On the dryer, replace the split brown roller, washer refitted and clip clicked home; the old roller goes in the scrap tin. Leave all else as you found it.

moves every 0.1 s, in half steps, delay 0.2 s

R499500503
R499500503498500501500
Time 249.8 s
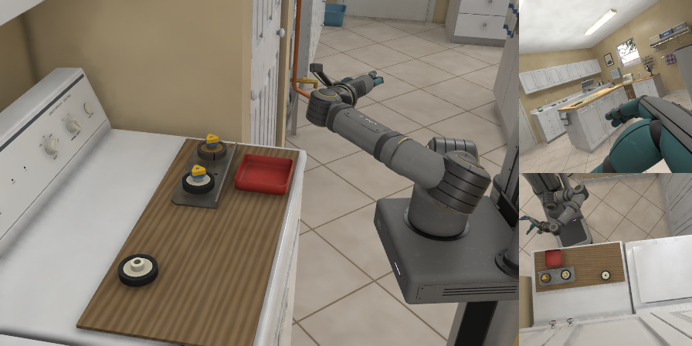C533 R556631559496531595597477512081t513490603i518589604m503590605e586633455

R492504502494494500500
R482510503485488500500e511488501
R468516506475476500500e516482503
R451522505465464501500e523472507
R433526500454450502500e535462510
R417526490450438501500e543452516
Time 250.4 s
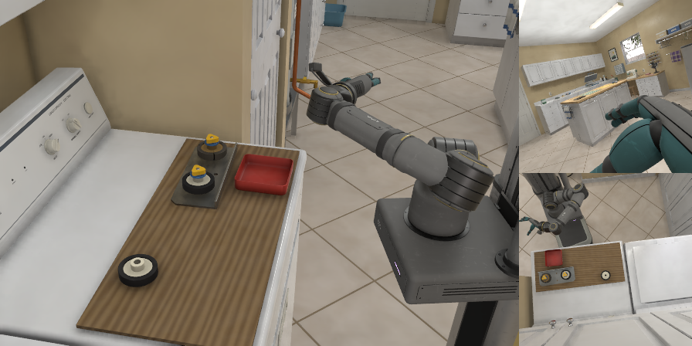C533 R552633560488540591595479522081t513490603i518589604m503590605e588630456

R399520479448424502500e549446522
R385508467451410503500e554438531
R375490455456400507500e556434539
R370468446464392513500e559430549
R371444444477388520500e558428559
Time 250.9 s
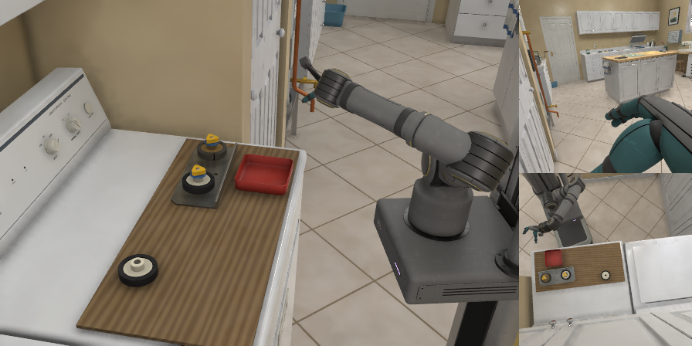C533 R532639555451567556572496569081t513490603i518589604m503590605e598619460

R381418447490392528500e556428571
R393396458503400537500e550430581
R407382477514412546500e545434589
R420374498521430554500e537438599
R433380527526452557500e527442607
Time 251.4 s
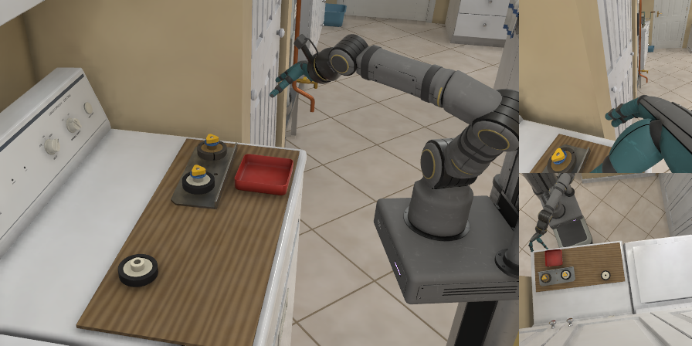C533 R506625542420560497504511599081t513490603i518589604m503590605e608605474

R445398559527476552500e514448611
R457430589526498542500e499456611
R460470607522516529500e486464609
R459516603513530515500e473472607
R454562586501538497500e460480599
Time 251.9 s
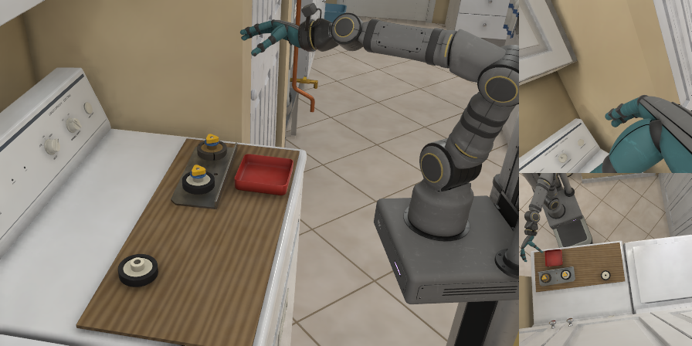C533 R493602550407532482478489597081t513490603i518589604m503590605e610595496

R455606562491542478500e447488586
R463638537486540461500e439496567
R475658514483534447500
R487664493483526438500
R498658480484518436500
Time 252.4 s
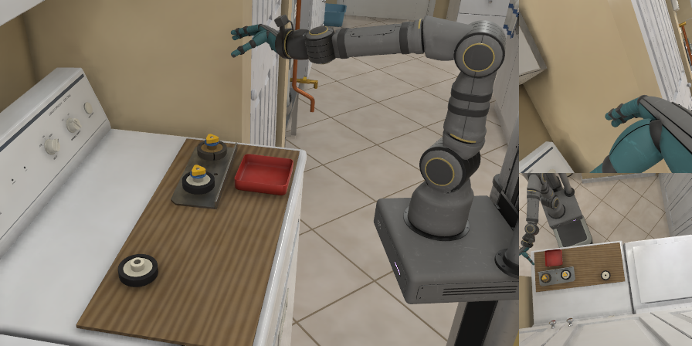C533 R485619566408540505502491600081t513490603i518589604m503590605e600592513

R507640468485512440500
R512618465488506447500e453508511
R513590467489504457500
R511562474492502469500
R508536487494502481500
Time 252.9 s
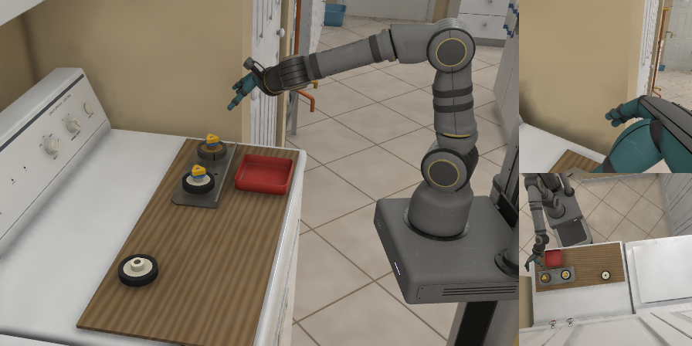C533 R486649561433574509511498599081t513490603i518589604m503590605e589594517

R505516494497500490500
hold
hold
hold
hold
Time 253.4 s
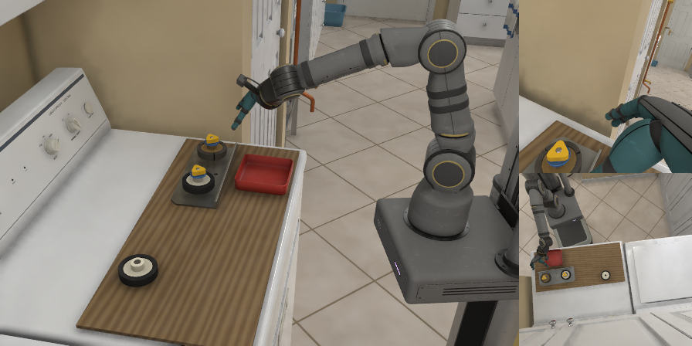C533 R488656558442581507512500599081t513490603i518589604m503590605e588594517

hold
R493504504500496494500t500502501i500498501m500497500
R487508504502490487500t500508501i500492501m500492500
R477512507504484478500t500511501i500489501m500488500
R469516510504478472500t500512500i500488500m500488500
R464516511504476467500t500512500i500489500m500488500
R462518512504472465500t500512500i500489500m500488500
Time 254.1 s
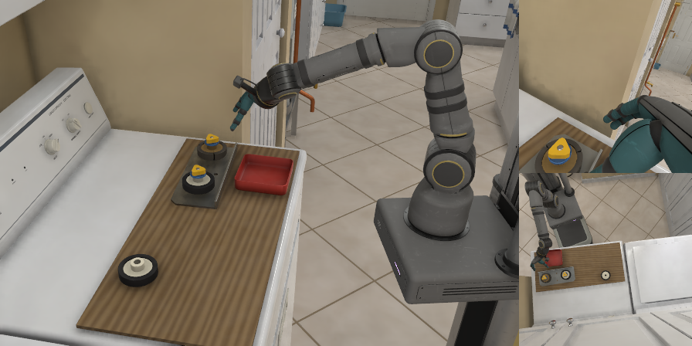C533 R486657559448585505506498600069t513498605i518579606m503580605e584595519

R462520512504472465500t500511500i500493500m500496500
R461520510504472465500t500502500i500499500m500499500
R462520512506472465500t500502500i500498500m500499500
R461520510505472463500t501517497i500488498m500492498
R461522510505472463500t500501500i500498500m500498500
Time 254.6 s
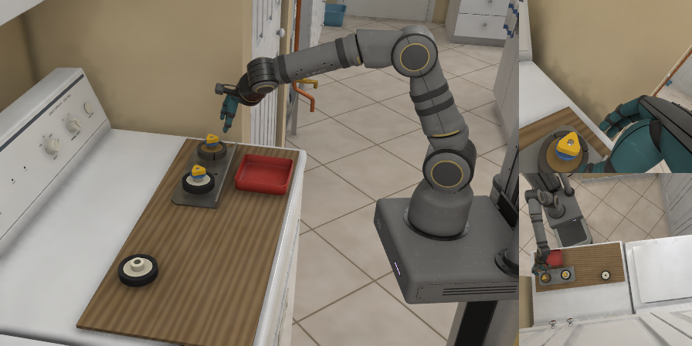C533 R478662561473596499484496599046t513511605i518569605m504570605e573601524

R461522510504472465500t500508499i500495500m500496500
R467524508504476472500t499492501i500505501m500501501
R475526506503480476500
R485534505
R490538503t500497500m500501500
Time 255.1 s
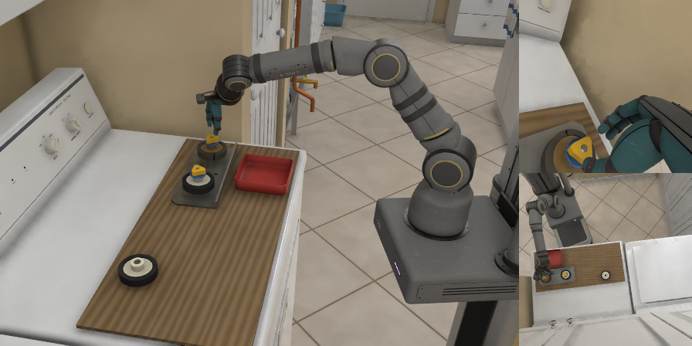C533 R472667563497600499465500594038t513515604i518565606m504566605e562609529

R496530501
R498516501
hold
R500502500
hold
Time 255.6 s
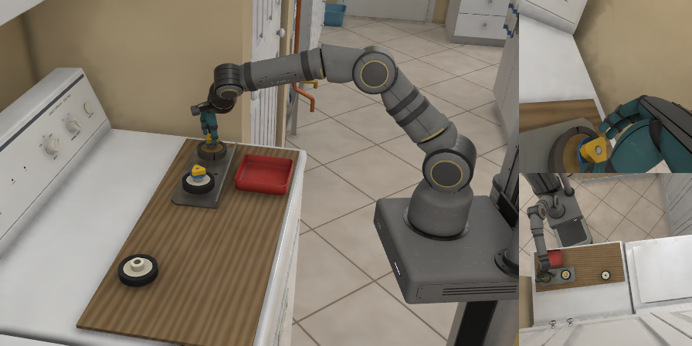C533 R471672563500600500463500593041t512512604i518566606m504567605e560612529

hold
Rt500506500i500495500m500495500
hold
Ri500494500m500495500
Rt500504500i500494500m500495500
Rt500504500i500494500m500495500
